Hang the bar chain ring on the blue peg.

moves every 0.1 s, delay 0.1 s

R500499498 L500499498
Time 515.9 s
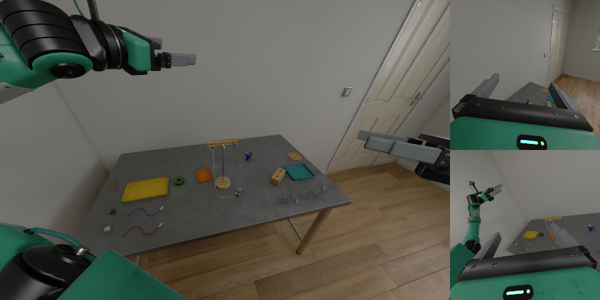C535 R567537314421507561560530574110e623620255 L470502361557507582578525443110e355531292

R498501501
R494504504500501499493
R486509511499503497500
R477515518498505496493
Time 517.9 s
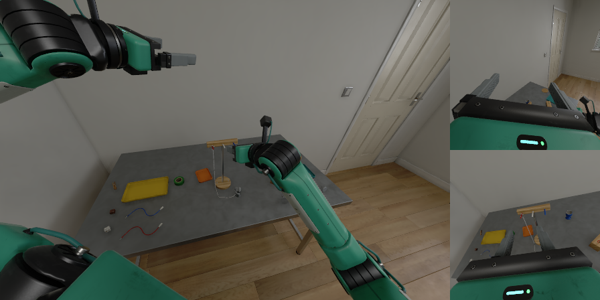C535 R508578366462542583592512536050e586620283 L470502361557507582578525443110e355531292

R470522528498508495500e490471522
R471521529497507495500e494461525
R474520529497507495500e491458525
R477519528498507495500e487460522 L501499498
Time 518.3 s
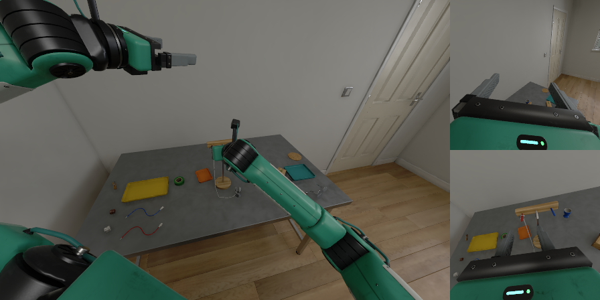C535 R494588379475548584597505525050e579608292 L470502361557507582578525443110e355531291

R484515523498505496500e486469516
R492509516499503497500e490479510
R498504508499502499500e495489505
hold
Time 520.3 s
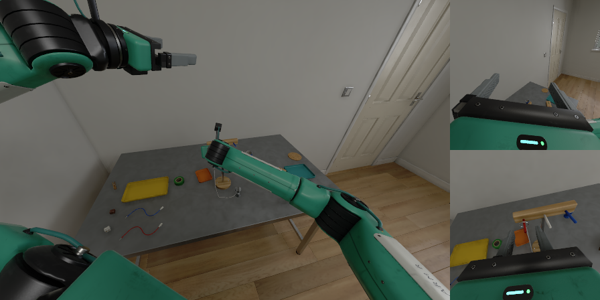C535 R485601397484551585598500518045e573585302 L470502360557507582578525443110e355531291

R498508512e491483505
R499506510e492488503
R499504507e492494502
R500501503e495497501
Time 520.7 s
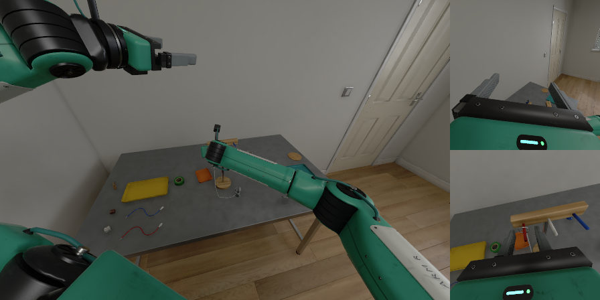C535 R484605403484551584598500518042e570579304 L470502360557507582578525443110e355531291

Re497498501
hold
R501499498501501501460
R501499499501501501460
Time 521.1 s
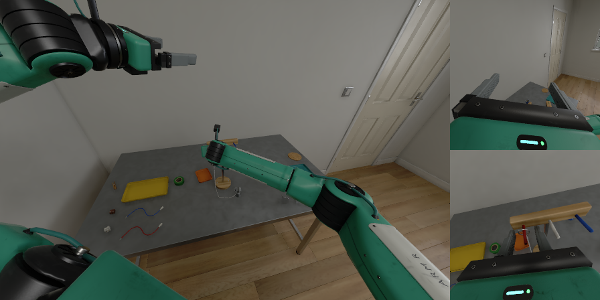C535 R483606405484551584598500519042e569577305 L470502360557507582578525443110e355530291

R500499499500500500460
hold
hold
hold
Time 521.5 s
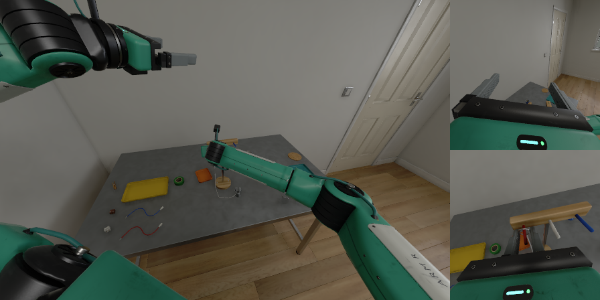C535 R483606405484551585598500518024e569578305 L470502360557507582578525443110e355530291

hold
hold
hold
hold
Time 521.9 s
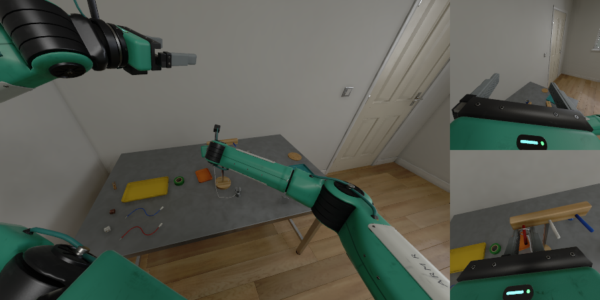C535 R483606405484551585598500518024e569578305 L470502360557507582578525443110e355530291

hold
hold
hold
hold
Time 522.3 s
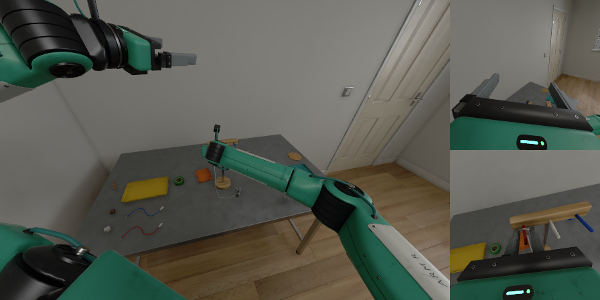C535 R483606405484551585598500518024e569578305 L470502360557507582578525443110e355530291

hold
hold
hold
hold
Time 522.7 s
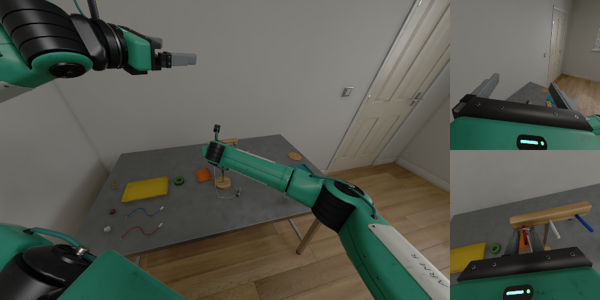C535 R483606405484551585598500518024e569578305 L470502360557507582578525443110e355530291

hold
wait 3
R501496496
R502493493
R504492487
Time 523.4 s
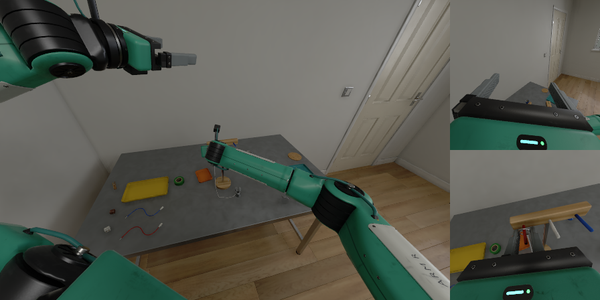C535 R483605404484551585598500518024e569578305 L470502360557507582578525443110e355530291

R505493482
R507494478
R508495476
R515496481
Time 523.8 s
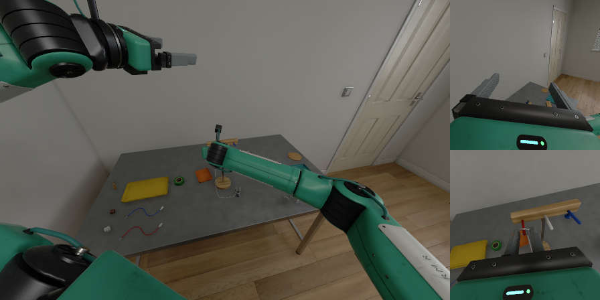C535 R485603397484551585598500518024e575577304 L470502360557507582578525443110e355530291

R522496488
R531497497
R537498504e527496493
R539499508
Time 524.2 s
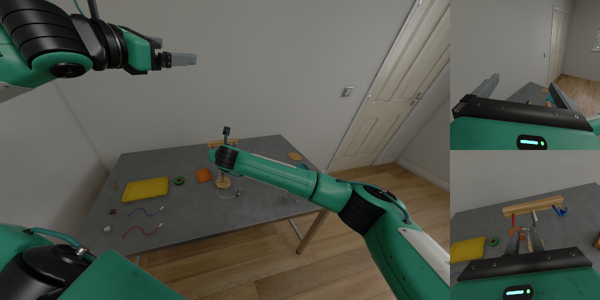C535 R493602392484551585598500518024e585578301 L470502360557507582578525443110e355531291

R537499508
R529499509
R520499511
R511500510
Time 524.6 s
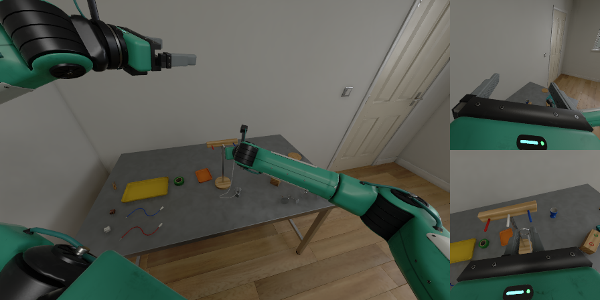C535 R510602397484551585598500518024e596577298 L470502360557507582578525443110e355531291

R503500508
R500500504
hold
hold
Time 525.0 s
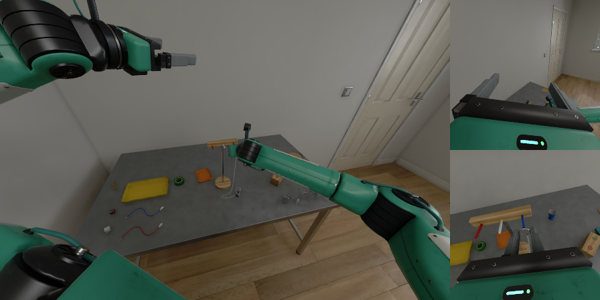C535 R512602401484551585598500518024e596577298 L470502360557507582578525443110e355531291

hold
hold
hold
hold
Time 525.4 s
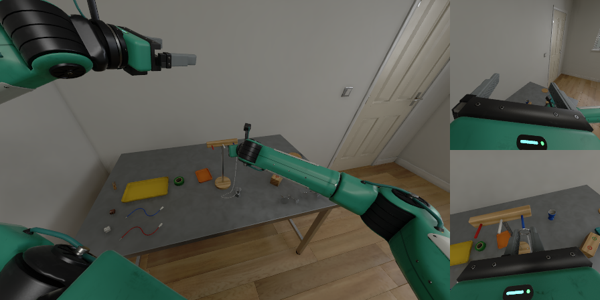C535 R513603401484551585598500518024e596577298 L470502360557507582578525443110e355531291

hold
hold
hold
hold
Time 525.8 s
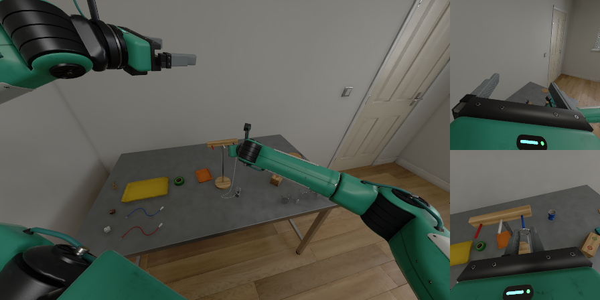C535 R513603401484551585598500518024e596577298 L470502360557507582578525443110e355531291

hold
hold
hold
hold
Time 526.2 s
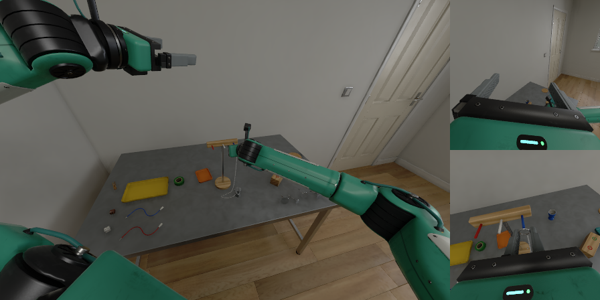C535 R513603401484551585598500518024e596577298 L470502360557507582578525443110e355531291

hold
hold
hold
hold
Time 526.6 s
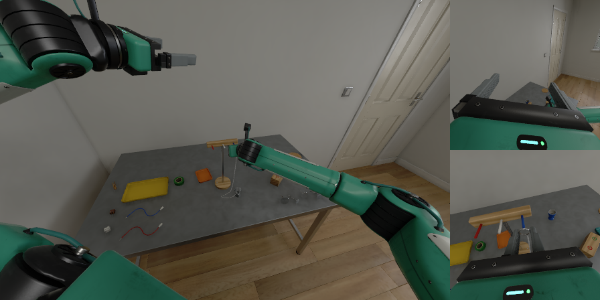C535 R513603401484551585598500518024e596577298 L470502360557507582578525443110e355531291

R499499502
R498500507
R497500511
R497501513
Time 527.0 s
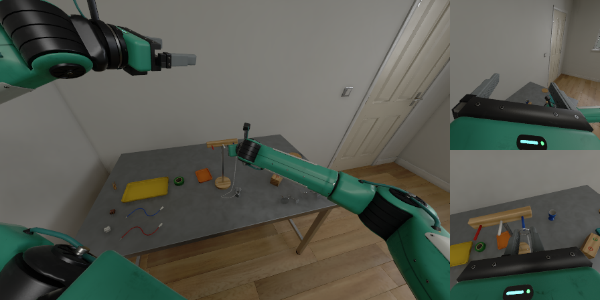C535 R512603403484551585598500518024e594577299 L470502360557507582578525443110e355531291

R497502513
R498502511
R499503506
R500504502
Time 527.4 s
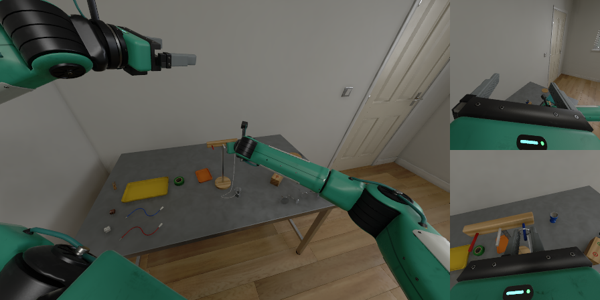C535 R511604409484551585598500518024e589577300 L470502360557507582578525443110e355531291

hold
R500500498
R500499498
hold
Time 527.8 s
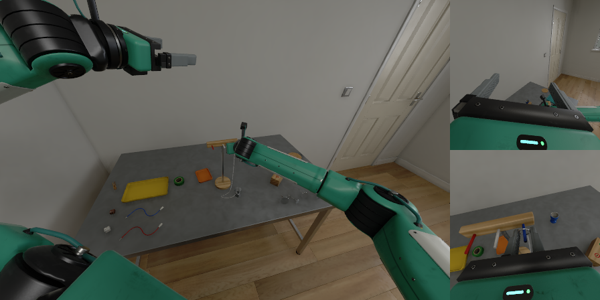C535 R510606410484551585598500518024e588578300 L470502360557507582578525443110e355531291

R500499499500500500527
hold
R501498498
hold
hold
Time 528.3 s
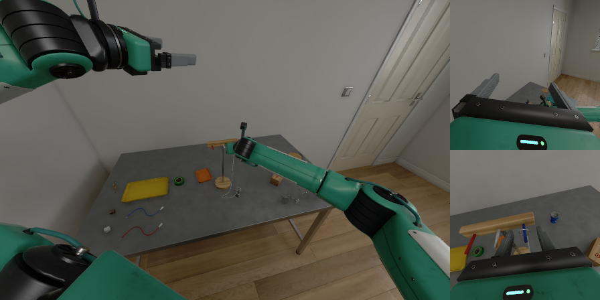C535 R510606410484551585598500518051e588578300 L470502360557507582578525443110e355531291

R501496494
R502493489e506495499
R504488481e513493497
R506483474
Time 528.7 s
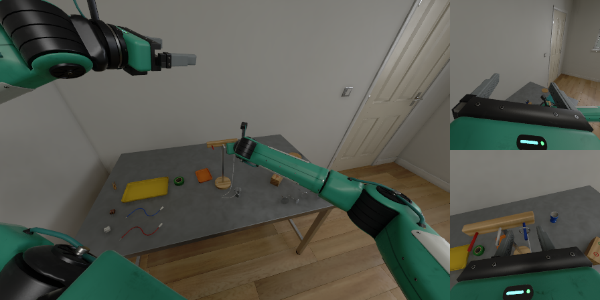C535 R511604408484551585598500518051e590577300 L470502360557507582578525443110e355531291

R506479468
R506477465
R506479467
R506482471
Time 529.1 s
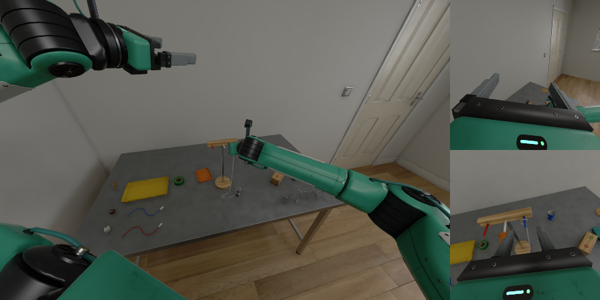C535 R513596395484550585598500518051e599574297 L470501360557507582578525443110e355531291

R504486479
R502491487
R502496493
R501498497
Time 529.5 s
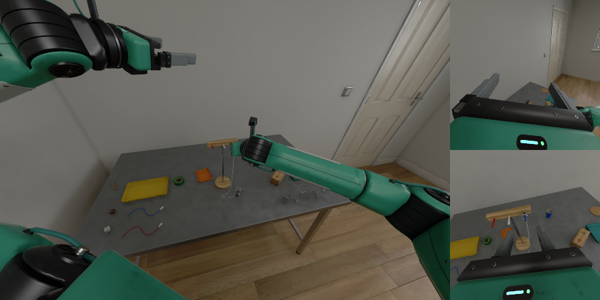C535 R515590386484550585598500518051e604571295 L470501361557507582578525443110e355531292

hold
hold
hold
hold
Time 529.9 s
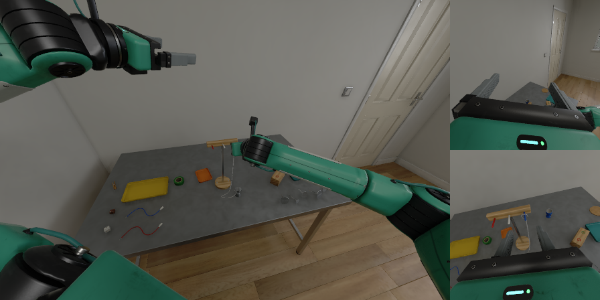C535 R515589385484551585598500518051e605571295 L470501361557507582578525443110e355531291

hold
hold
hold
hold
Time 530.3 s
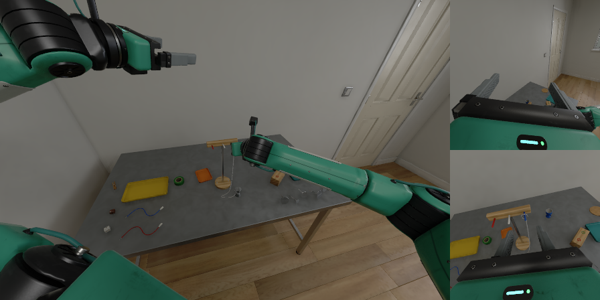C535 R515589385484551585598500518051e605571295 L470501360557507582578525443110e355531291

done
